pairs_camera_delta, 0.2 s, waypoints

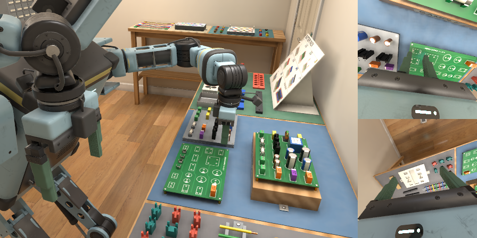R -171 83 481, -2 88 47, 33 -44 83, 110. L 150 60 947, -2 89 46, -23 45 -87, 29. Base. Camera 1423, 2 -88 -47

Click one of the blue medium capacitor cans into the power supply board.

R: position x=+0 y=+1 z=+1 rotation rx=+0.0 ry=+0.0 rz=+0.1 | L: position x=+14 y=-22 z=+44 rotation rx=+0.3 ry=+0.2 rz=-0.3 | base forward=+0 left=+0 turn_left=+0.0
